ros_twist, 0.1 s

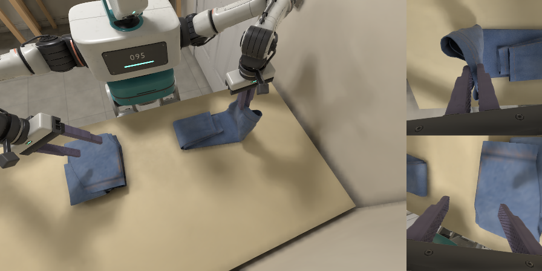R 358 -229 936, 1 50 -86, -4 -86 -50, 85. L 395 296 979, 0 17 -99, -4 -98 -17, 10. Base. Camera 704 -29 1521, -40 24 -89, 37 93 9

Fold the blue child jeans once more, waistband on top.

right_twist: {linear: {x: 0.000, y: 0.000, z: 0.000}, angular: {x: 0.00, y: 0.00, z: 0.00}}
right_gripper: {position: 0.085}
left_twist: {linear: {x: 0.001, y: -0.006, z: 0.000}, angular: {x: 0.00, y: 0.00, z: 0.00}}
left_gripper: {position: 0.005}
cmd_vel: {linear: {x: 0.000, y: 0.000}, angular: {z: 0.00}}
